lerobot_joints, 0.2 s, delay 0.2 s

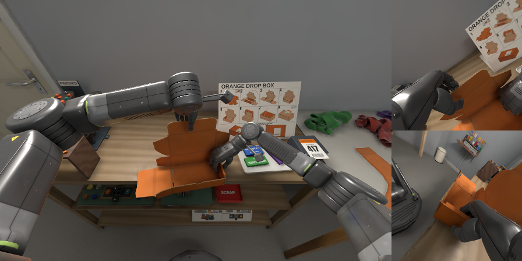R joints 54 33 -61 78 97 -74 -68, 455 -107 824, -6 5 -100, -18 98 6, 4, tips 15 40 123, 22 59 125, 4 60 124, -13 60 121, -28 60 109. L joints 90 20 -80 104 51 -98 84, 497 20 1050, 5 1 -100, -99 -10 -5, 20, tips 15 -30 124, 21 -65 125, 4 -64 125, -13 -65 122, -28 -67 110. Torso joints 312. Base. Head 0 42. Camera 88 -1 1408, 73 0 -69, 0 -100 0
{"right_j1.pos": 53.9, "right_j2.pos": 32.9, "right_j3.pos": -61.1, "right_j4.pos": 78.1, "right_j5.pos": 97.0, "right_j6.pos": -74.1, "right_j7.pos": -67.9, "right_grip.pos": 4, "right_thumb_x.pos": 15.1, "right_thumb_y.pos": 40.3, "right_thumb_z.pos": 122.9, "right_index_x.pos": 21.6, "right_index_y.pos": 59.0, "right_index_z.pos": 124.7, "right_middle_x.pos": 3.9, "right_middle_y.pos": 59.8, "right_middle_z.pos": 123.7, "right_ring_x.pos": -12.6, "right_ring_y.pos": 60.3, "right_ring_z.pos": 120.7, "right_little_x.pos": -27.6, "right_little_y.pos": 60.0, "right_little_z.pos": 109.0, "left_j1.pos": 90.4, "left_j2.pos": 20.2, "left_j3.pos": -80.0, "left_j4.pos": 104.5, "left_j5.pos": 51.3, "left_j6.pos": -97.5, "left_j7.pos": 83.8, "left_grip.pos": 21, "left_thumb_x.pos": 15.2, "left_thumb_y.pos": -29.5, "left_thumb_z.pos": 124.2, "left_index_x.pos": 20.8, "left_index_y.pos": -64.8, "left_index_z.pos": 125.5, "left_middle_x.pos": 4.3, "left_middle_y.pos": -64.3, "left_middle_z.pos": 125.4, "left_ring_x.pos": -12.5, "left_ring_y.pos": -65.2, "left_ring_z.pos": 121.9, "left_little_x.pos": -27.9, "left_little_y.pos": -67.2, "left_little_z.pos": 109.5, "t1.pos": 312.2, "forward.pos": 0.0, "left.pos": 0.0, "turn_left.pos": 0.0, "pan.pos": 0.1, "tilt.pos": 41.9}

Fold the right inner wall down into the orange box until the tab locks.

{"right_j1.pos": 53.4, "right_j2.pos": 32.8, "right_j3.pos": -61.3, "right_j4.pos": 77.4, "right_j5.pos": 96.7, "right_j6.pos": -73.7, "right_j7.pos": -68.6, "right_grip.pos": 0, "right_thumb_x.pos": 14.0, "right_thumb_y.pos": 51.9, "right_thumb_z.pos": 118.8, "right_index_x.pos": 20.8, "right_index_y.pos": 50.5, "right_index_z.pos": 121.7, "right_middle_x.pos": 4.1, "right_middle_y.pos": 55.4, "right_middle_z.pos": 121.9, "right_ring_x.pos": -12.5, "right_ring_y.pos": 58.6, "right_ring_z.pos": 120.0, "right_little_x.pos": -26.6, "right_little_y.pos": 59.0, "right_little_z.pos": 109.0, "left_j1.pos": 91.8, "left_j2.pos": 19.9, "left_j3.pos": -78.7, "left_j4.pos": 103.9, "left_j5.pos": 52.7, "left_j6.pos": -98.5, "left_j7.pos": 83.0, "left_grip.pos": 26, "left_thumb_x.pos": 15.2, "left_thumb_y.pos": -25.5, "left_thumb_z.pos": 124.2, "left_index_x.pos": 21.8, "left_index_y.pos": -67.8, "left_index_z.pos": 125.5, "left_middle_x.pos": 4.3, "left_middle_y.pos": -68.3, "left_middle_z.pos": 125.4, "left_ring_x.pos": -12.5, "left_ring_y.pos": -68.2, "left_ring_z.pos": 121.9, "left_little_x.pos": -27.9, "left_little_y.pos": -70.2, "left_little_z.pos": 109.5, "t1.pos": 311.7, "forward.pos": 0.1, "left.pos": -0.2, "turn_left.pos": 0.0, "pan.pos": 0.1, "tilt.pos": 41.9}
